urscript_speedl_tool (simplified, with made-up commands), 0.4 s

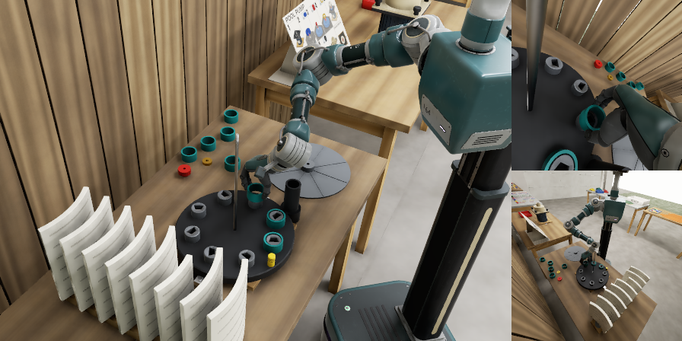R 44 1007 1107, 0 100 0, -72 0 70, 45, tips 15 14 124, 24 74 125, 7 74 125, -10 43 55, -22 42 51. Base. Camera 1801, 3 64 76, 100 -4 0

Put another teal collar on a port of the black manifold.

speedl(in_tool([-0.003, 0.002, 0.008, 0.04, 0.01, 0.00]), a=5)
rq_move(175)
set_thumb([0.000, 0.000, 0.000])
set_index([0.000, 0.000, 0.000])
set_middle([0.000, 0.000, 0.000])
set_ring([0.000, 0.000, 0.000])
set_little([0.000, 0.000, 0.000])
set_base([0.000, 0.000, 0.000])
